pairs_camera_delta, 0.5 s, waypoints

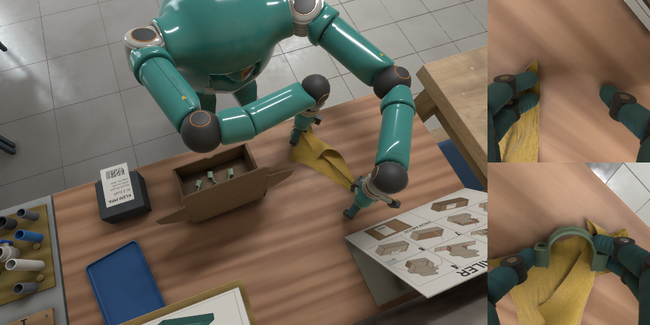R 178 -93 937, 1 37 93, 48 -82 32, 58, tips 0 -40 145, 12 29 146, -12 42 147. L 322 115 869, -1 35 94, -51 80 -30, 60, tips 0 39 146, 12 -38 147, -12 -38 146. Base. Camera 1646, 1 -36 -93

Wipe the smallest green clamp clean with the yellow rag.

R: position x=-3 y=-2 z=+6 rotation rx=+0.3 ry=-0.6 rz=+0.1 grip=-15 thumb thumb_x=+0 thumb_y=+34 thumb_z=-9 index index_x=+0 index_y=-18 index_z=-5 middle middle_x=+0 middle_y=-29 middle_z=-5 | L: position x=+2 y=+6 z=+15 rotation rx=-0.6 ry=-0.6 rz=+0.4 grip=+2 thumb thumb_x=+0 thumb_y=+1 thumb_z=+0 index index_x=+0 index_y=+2 index_z=+0 middle middle_x=+0 middle_y=-5 middle_z=+2 | base forward=+0 left=+0 turn_left=+0.0
